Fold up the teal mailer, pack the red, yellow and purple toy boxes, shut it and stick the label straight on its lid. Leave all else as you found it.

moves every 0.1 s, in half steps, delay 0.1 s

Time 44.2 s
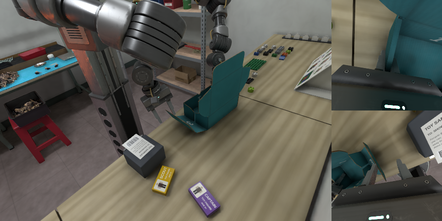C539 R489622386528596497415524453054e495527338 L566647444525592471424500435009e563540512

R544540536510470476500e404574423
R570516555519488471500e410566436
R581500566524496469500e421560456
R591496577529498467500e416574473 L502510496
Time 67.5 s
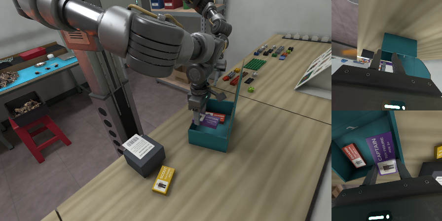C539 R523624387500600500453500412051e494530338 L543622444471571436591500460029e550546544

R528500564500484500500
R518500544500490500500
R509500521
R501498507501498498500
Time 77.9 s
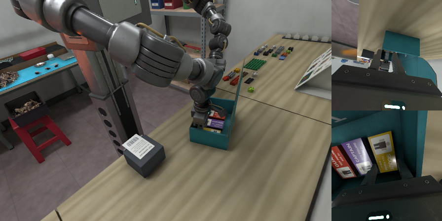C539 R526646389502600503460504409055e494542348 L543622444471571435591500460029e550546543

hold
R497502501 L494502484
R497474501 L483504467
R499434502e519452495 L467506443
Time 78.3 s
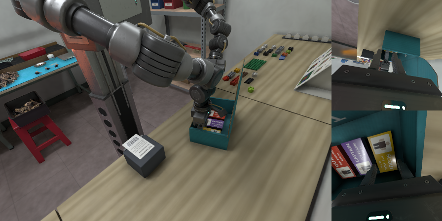C539 R525646389501600502460503409057e494542347 L542622442471571435591500460029e550546543

R499400497497502503500 L458506430
R487394479505510504500 L447506419
R474408459513520505503 L447506415e507536431
R461436434524532510500 L450506416e505532431
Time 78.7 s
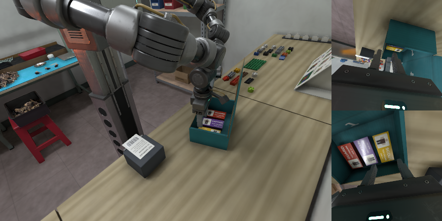C539 R524628387499600503456502410057e496531343 L534624429471571435591500460029e551552534

R452462417531542513500 L457506426e501528435
R448474407535548515500 L466506442
R447478409537550515500 L475504461
R454476407538552514500 L486502481
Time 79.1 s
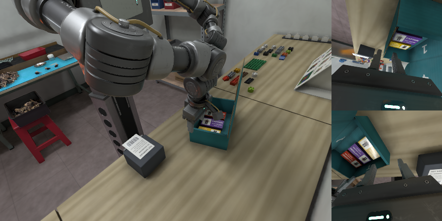C539 R515620371495597525431514429060e481527320 L526625415471571436591500460029e551558521

R469474409540556514500
R498472412543560516500
R527472420544560519500
R562470430545560517500
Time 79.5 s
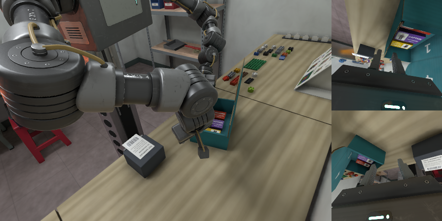C539 R511615353500586552408521466060e459528304 L525625413471571436591500460029e551559518

R586470445543558516500
R602474458540554514500
R610476466535550515500
R610478470533548514500
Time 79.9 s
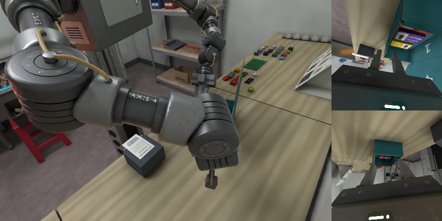C539 R529609342516568571401514509060e460531306 L525625413471571436591500460029e551559518

R604478474530544510500e576510558
R580484479523534507500
R554490484515524506500
R530494491
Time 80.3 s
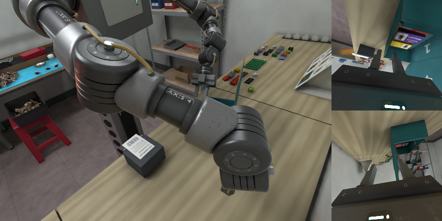C539 R547605337532556577407502537060e475533317 L525625413471571436591500460029e551559518

R510498496502504501500
hold
R500502500
hold
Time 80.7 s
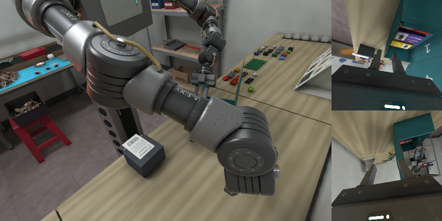C539 R550604337534554577408500540060e478533321 L525625413471571435591500460029e551559518

hold
R510500517 L506510511
R520500534 L511524520498498499500
R525500543500498500500 L510542517
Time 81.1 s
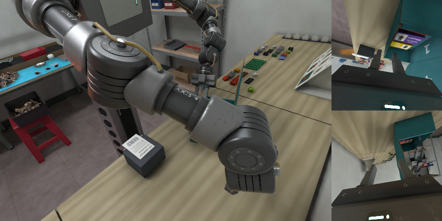C539 R551605338534554577408500540060e479534321 L525626414471571435592500460029e551559519

R521500539 L505554509500498500471
R514502534 L499550502
R505504530 L500542500
R491504527 L498524499
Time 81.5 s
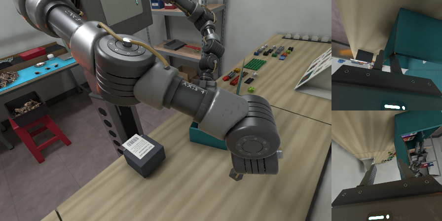C539 R555605346533555577408500539060e481535323 L526636416472571435592500461011e548563520

R477500525 L498510499
R456500527
R443502533
R444502546
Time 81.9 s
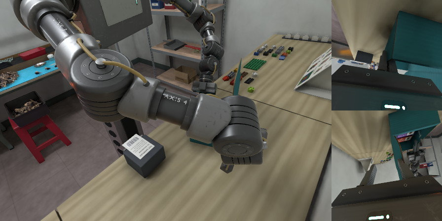C539 R549605352533555577408500540060e472539318 L526637416472570434592500461003e547564519

R456500559
R480500574
R504502580
R525502580
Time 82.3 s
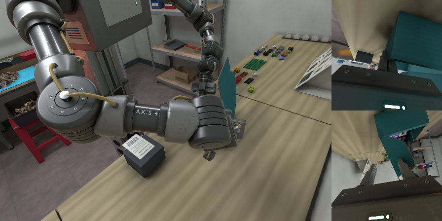C539 R541605363533555577408500540060e459547312 L526637416473570434592499461003e547564520

R538500570502496501488
R543498553502492501500
R542498535500488500460 L497508501502502501523
R527500518500492500460
